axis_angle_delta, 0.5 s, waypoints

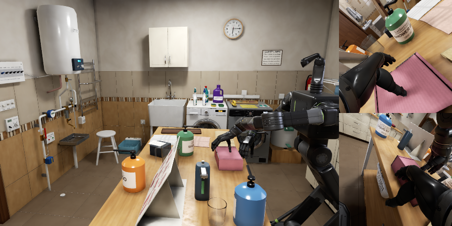R 346 -35 900, 5 29 -96, 62 74 26, 83, tips 15 -2 124, 21 96 125, 4 96 125, -13 96 122, -28 96 107. L 530 -16 951, 8 -4 -100, -99 10 -8, 96, tips 15 10 124, 21 -101 125, 4 -101 126, -13 -101 122, -28 -99 105. Base. Camera 742 1427 1537, 9 -97 -23, -100 -9 -1

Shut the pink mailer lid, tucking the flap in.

right position: -0.1 0.0 0.0; rotation: 0.24 0.95 -0.22 0.1; gripper: 8.3; thumb: 0.0 0.0 0.0; index: 0.0 0.0 -0.1; middle: 0.0 0.0 0.0; ring: 0.0 0.0 0.0; little: 0.0 0.2 0.0
left position: -0.2 0.0 -0.4; rotation: -0.13 -0.99 0.00 8.0; gripper: 8.2; thumb: 0.0 -0.8 0.3; index: 0.0 -0.1 0.0; middle: 0.0 0.0 0.0; ring: 0.0 0.0 0.0; little: 0.0 -0.2 0.0
base: 0.0 0.0 0.0
